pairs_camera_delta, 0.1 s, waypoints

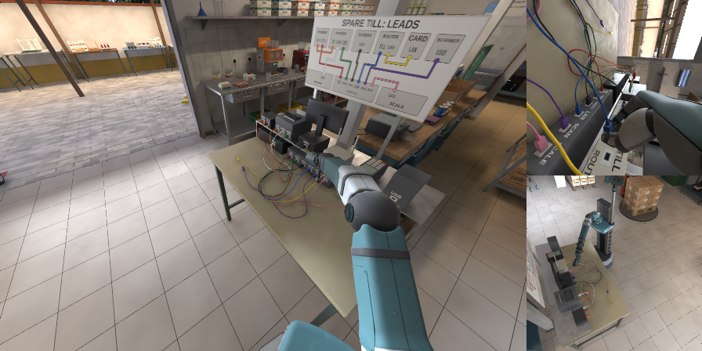R 291 -72 939, 57 14 81, -65 -53 55, 0, tips 17 35 124, 16 60 125, 6 40 69. Base. Head 32 42. Camera 766, 0 -74 -67

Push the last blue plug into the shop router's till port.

position x=+24 y=-7 z=+7 rotation rx=-1.8 ry=+1.4 rz=-0.7 thumb thumb_x=+0 thumb_y=+10 thumb_z=-3 index index_x=+2 index_y=-10 index_z=-3 middle middle_x=+0 middle_y=+0 middle_z=+0 | base forward=+0 left=+0 turn_left=+0.0 | head pan=-0.2 tilt=+0.0
